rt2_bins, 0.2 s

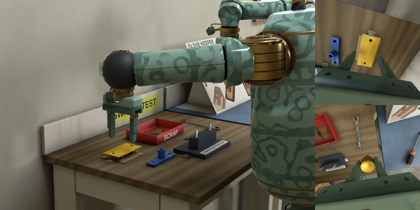R 406 -287 1061, 1 1 -100, 0 -100 -1, 37. L 509 176 926, 0 1 -100, 100 1 0, 66. Base. Camera -387 1345 1387, 54 -81 -24, -83 -56 1

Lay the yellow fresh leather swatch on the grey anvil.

0 128 128 128 128 128 128 181 128 128 122 128 128 128 83 128 128 128
